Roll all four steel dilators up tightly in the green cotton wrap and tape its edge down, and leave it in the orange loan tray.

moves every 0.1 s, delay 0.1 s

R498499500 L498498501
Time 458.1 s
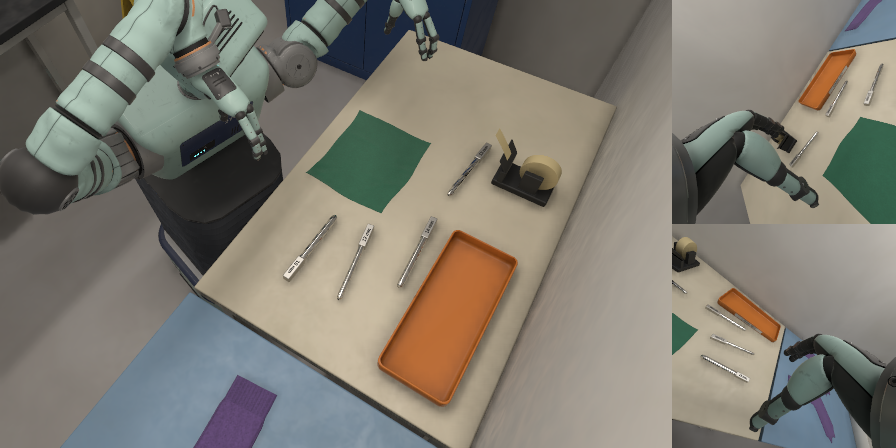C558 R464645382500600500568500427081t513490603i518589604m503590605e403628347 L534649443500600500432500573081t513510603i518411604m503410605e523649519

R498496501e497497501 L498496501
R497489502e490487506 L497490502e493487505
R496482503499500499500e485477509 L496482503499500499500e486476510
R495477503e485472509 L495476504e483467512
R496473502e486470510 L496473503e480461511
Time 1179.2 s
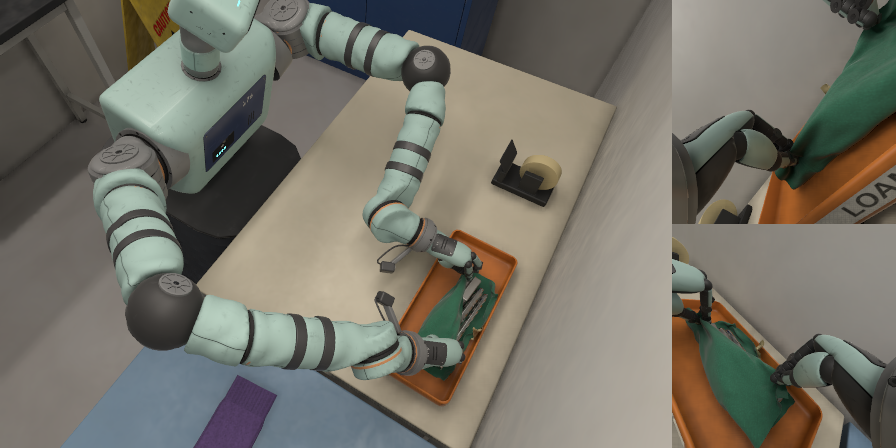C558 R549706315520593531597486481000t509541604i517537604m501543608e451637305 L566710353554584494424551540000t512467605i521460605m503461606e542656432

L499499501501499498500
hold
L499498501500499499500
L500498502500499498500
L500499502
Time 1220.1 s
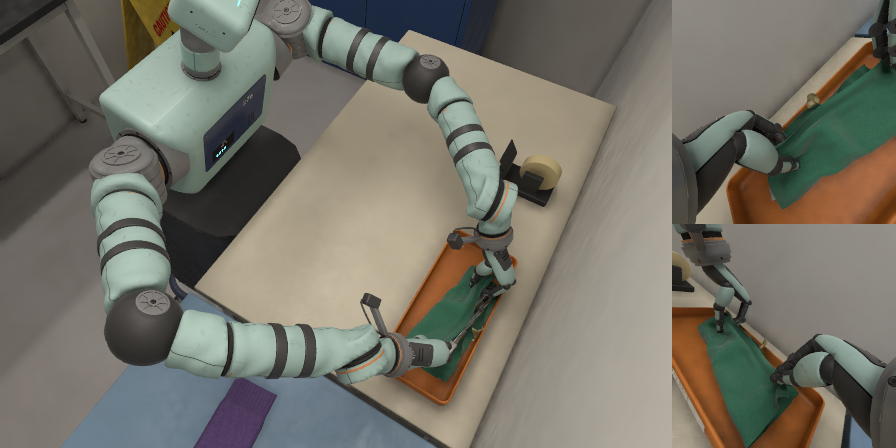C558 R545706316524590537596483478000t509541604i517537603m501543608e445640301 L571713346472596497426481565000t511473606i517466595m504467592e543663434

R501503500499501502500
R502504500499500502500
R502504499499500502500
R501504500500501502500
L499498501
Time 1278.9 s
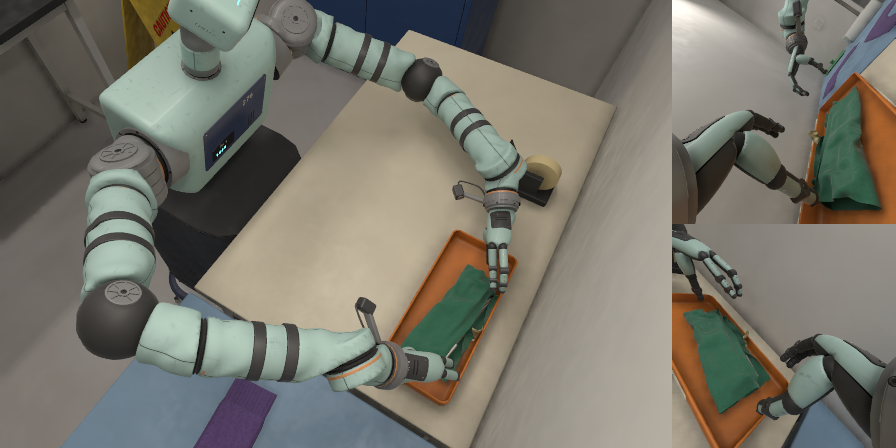C558 R538697306512596527597494478060t513503604i518575605m503575605e440633302 L574700346508581442514557581081t513510603i518413605m503410605e547683457

R503499505497502505500 L498499475505490498500
R503499505497502505500 L499500475505490497500
R503499506497502504500 L499501476504490497500
R503499506497502504500 L498501476504490498500
R503498506497503505500 L498504481503492498500
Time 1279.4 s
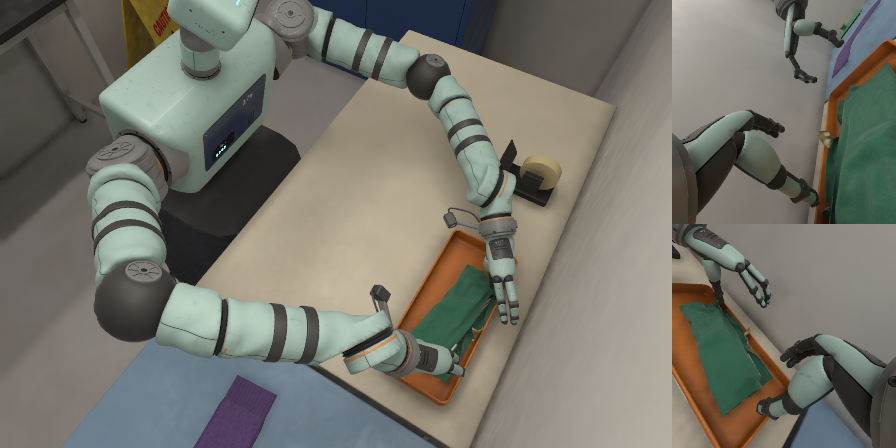C558 R540698308505597522597501475060t513503604i518575605m503575605e445629305 L575701334520585451501550587081t513510603i518413605m503410605e547673447

R503498505497503505500 L499508486502494498500
R503499506497502505500e515494511 L499511493
R503499506497502505500 L499510498
R503499506497502505500 L498506501500499500500
R503498505497502505500e513502507
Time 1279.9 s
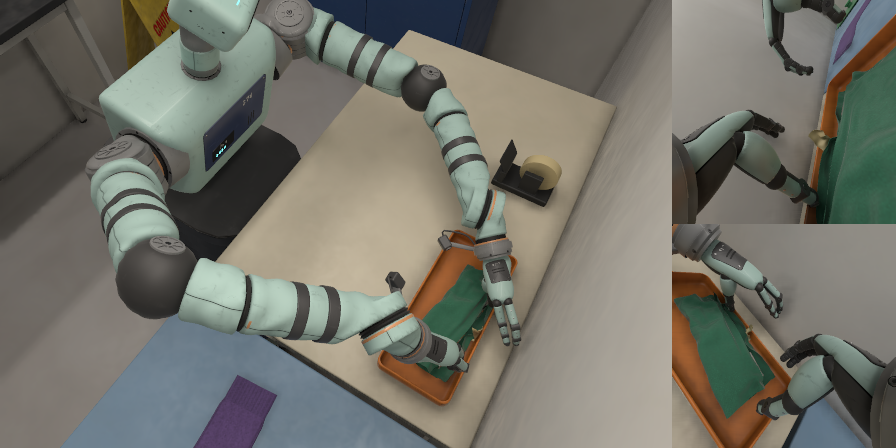C558 R542698310497599517595508470060t513503604i518575605m503575605e451625310 L576707328525586455496547588081t513510603i518413605m503410605e544672438

R503499505498503505500e512505505 Lt499500500
R503499505498503505500e511505505
R503499506497502505500
R503500506497502505500 L498498502
R503500505498502504500
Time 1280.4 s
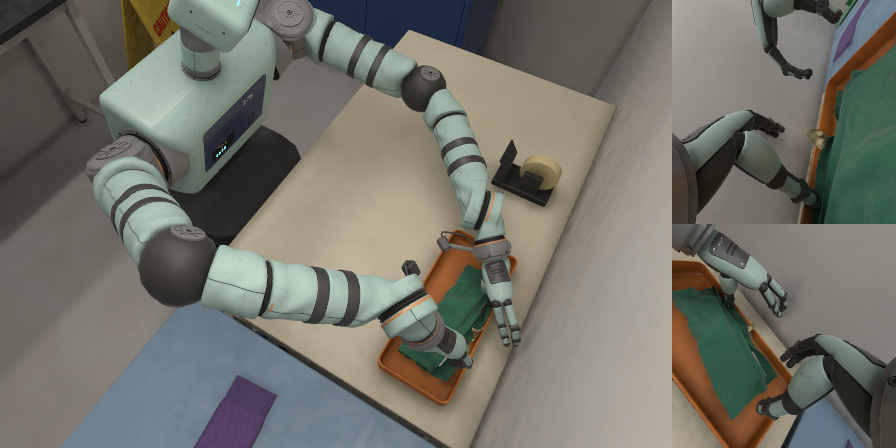C558 R544698313488598512592516465060t513503604i518575605m503575605e457625314 L576707328525586455495547588081t513511603i518413605m503410605e544672438

R502501505498502504500
R502501505497502504500
R503502505497502504500
R503503505498502504500e513510505
R503505505498502504500e512513503 Lt499499500
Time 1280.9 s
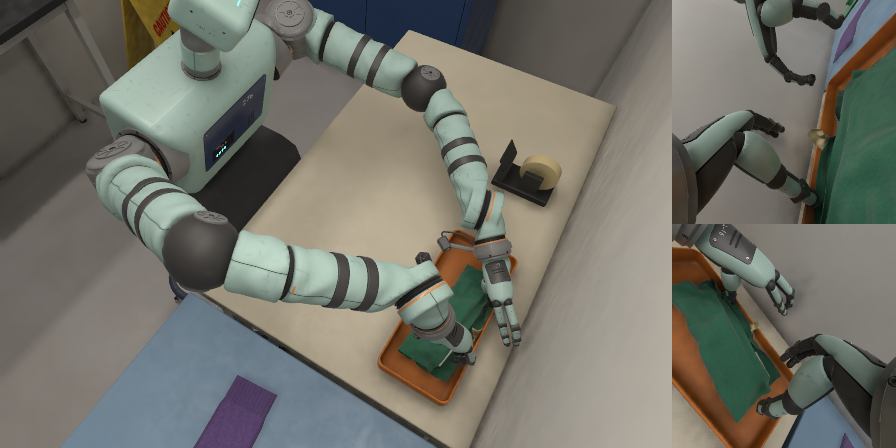C558 R545700315480598509589522461060t513503604i518575605m503575605e462625319 L576707328525586455495547588081t513511603i518413605m503410605e544672438

R502507504498501503500
R501509503499501502500
R501509502
R500509502
R500510502
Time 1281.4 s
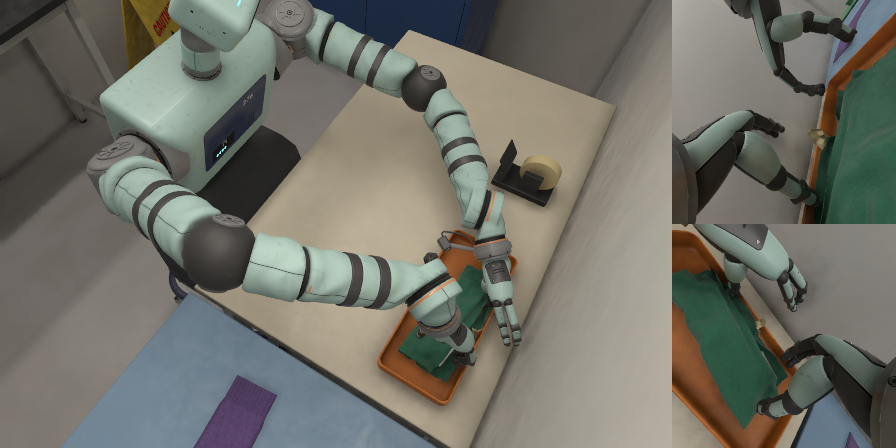C558 R547705316476597507588525458060t513503604i518575605m503575605e467629320 L576707328525586455495547588081t513511603i518413605m503410605e544672438

R500509502
R499504501 Lt499498500
R499500501
R499499501 Lt499497500
Lt499496500
hold
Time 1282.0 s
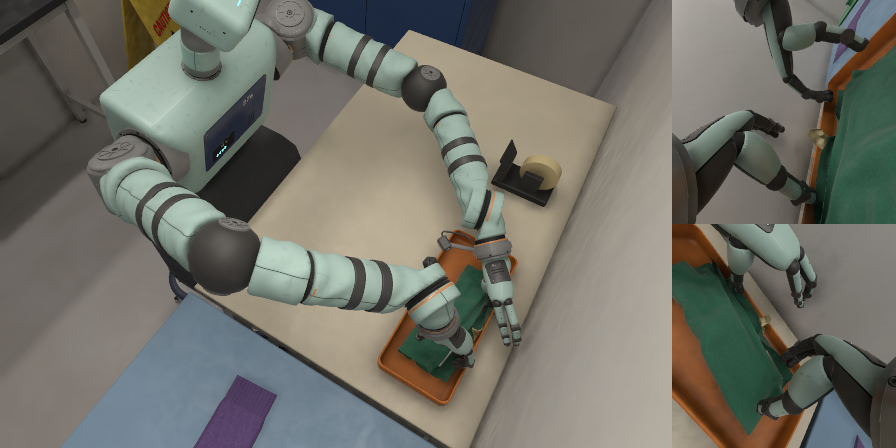C558 R547709316476597507588525458060t513503604i518575605m503575605e468631320 L576707328525586455495547588081t514508603i518413605m503410605e544672438

Lt498496501
hold
R498499500
hold
R499498500
Lt498498500
hold
hold
hold
hold
Lt498498500
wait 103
Lt499498501
hold
hold
hold
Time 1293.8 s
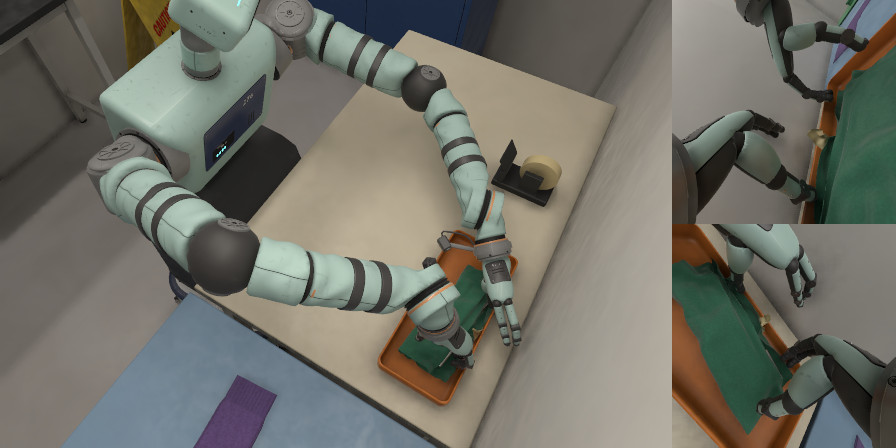C558 R547709316476597507588525459060t513503604i518575605m503575605e468631320 L576707328525586455495547588081t513507603i518413605m503410605e544672438

Lt498498500
hold
hold
hold
hold
hold
hold
hold
hold
hold
hold
hold
hold
hold
hold
hold
hold
hold
Lt499499500
hold
hold
hold
hold
hold
hold
hold
hold
hold
hold
hold
hold
hold
hold
hold
hold
Lt498499500
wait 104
R499502502 L494500499500501500500
R500506503 L491501497
R500507503 L491503497
R499506503 L492504497
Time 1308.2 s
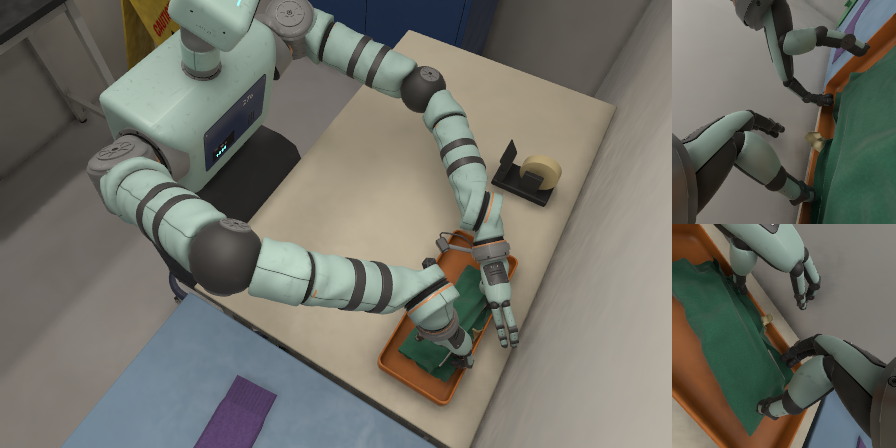C558 R547710316476597507588525459060t513503604i518575605m503575605e468632320 L574707327524586455496547588081t512507603i518413605m503410605e544672437

R497505504 L493504499t501502501
R496503505 L493504501t501504501
R495501505 L493503503
R494499505 L494501505t502503499
R494499505 L494500506t502503499
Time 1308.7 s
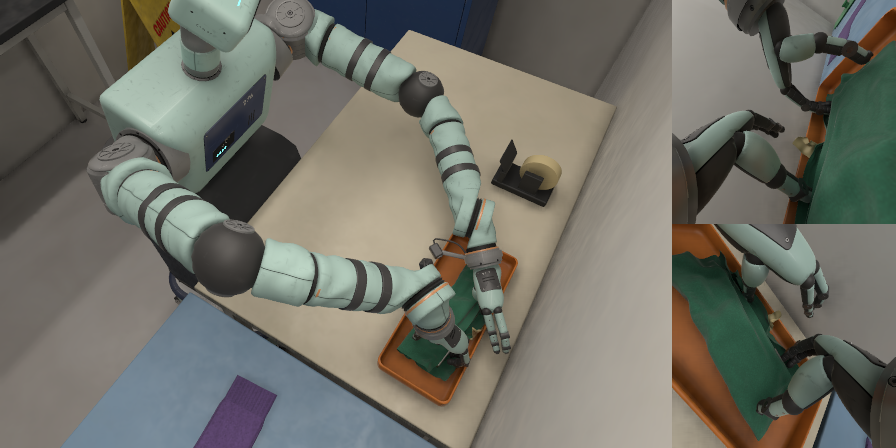C558 R546713318476597507588525459060t513503604i518576605m503575605e469632321 L572710326524586455496547588081t511508604i518413605m503410605e543674437

R494499505 L493499506t502504499e502499503
Le501498501
R498498502
hold
L498498502
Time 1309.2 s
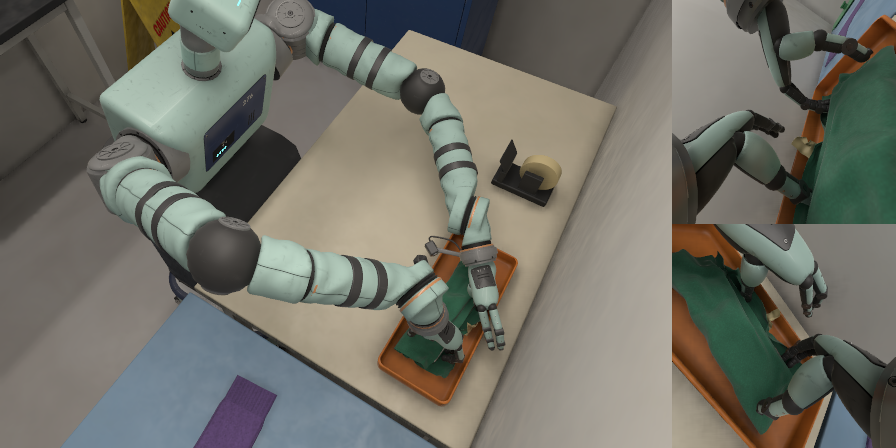C558 R544714320476597507588524458060t513503604i518576605m503575605e468630320 L570711327524586455496547588081t513511603i518413605m503410605e544675439

Lt502502499
Lt501501499
Lt501501499
Lt501500499
Lt500499500
Ri499499501 Lt499499500
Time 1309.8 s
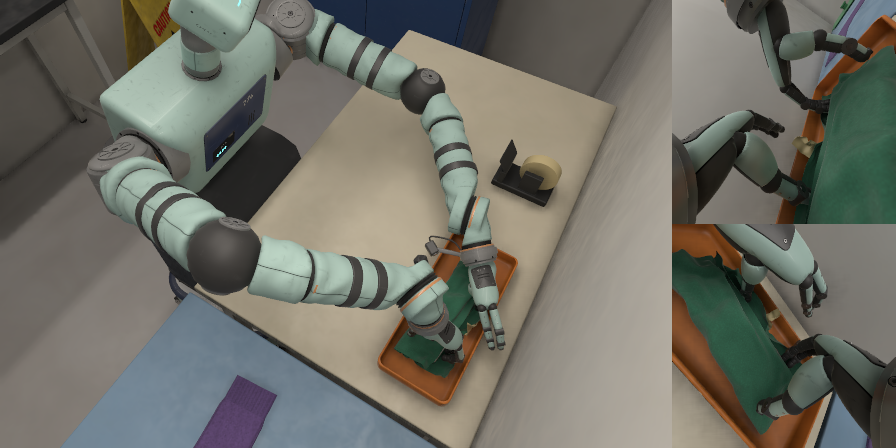C558 R544714320476597507588525458060t513503604i518576605m503575605e468630320 L570711327524586455496547588081t513511602i518413605m503410605e544675439

Lt502499500
Lt500500501
Ri500498500 Lt498500501
hold
Lt500501500
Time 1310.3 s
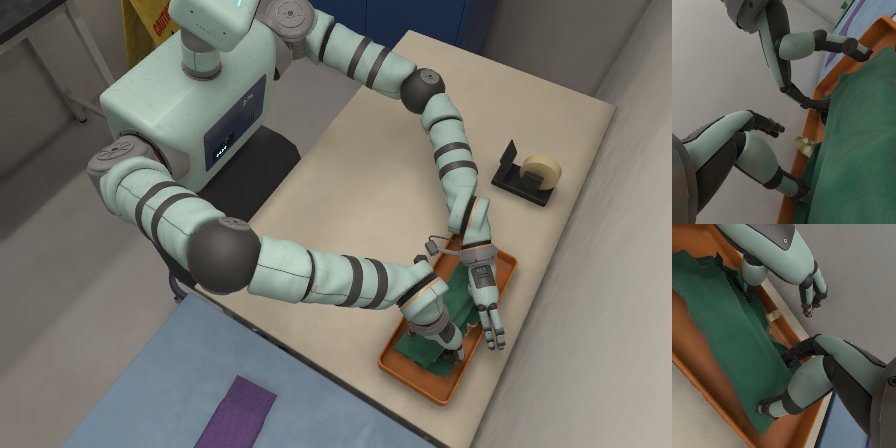C558 R544714320476597507588525458060t513503604i517575606m503575605e468630320 L570711327524586455496547588081t512510603i518413605m503410605e544675439

Lt501501500
L498497502
R499498501501500499500i501500499 L499492502
L500485504501500500500
R498498500501500499500 L499479507501499500500
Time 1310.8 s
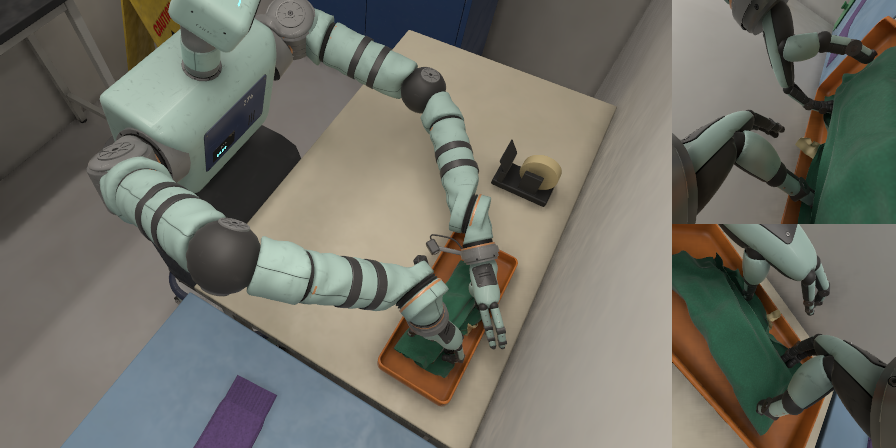C558 R545714320477597508588524459060t513503604i517575605m503575605e467631320 L571709328524586455496547588081t513511603i518413605m503410605e544674439

R498498500502501498500 L498477510501498501500
R499498501502501498500 L497481510502497504500
R499498501502500499500 L496487509503495506500
R499499500502500499500 L496491509503494507500
R499499500502501499500i500500501 L496494508503494508500
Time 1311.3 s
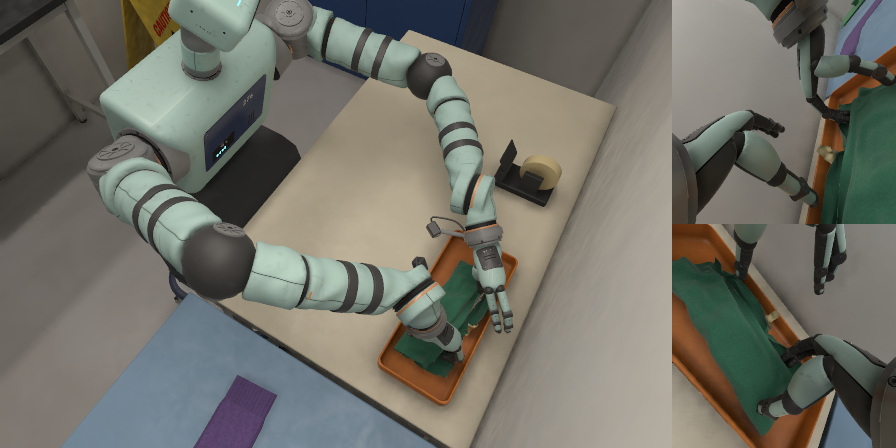C558 R544713320479597512588524459060t513503604i518575605m503575605e466631319 L570700332521589460487543589081t513511603i518413605m503410605e547668443

R499498500502501499500 L497496508503494508500
L497497508504494508500
R499498500501500498500 L496497507504494507500
R499498500502500498500 L496497507503493507500
R498499501502501499500 L497498507503493508500
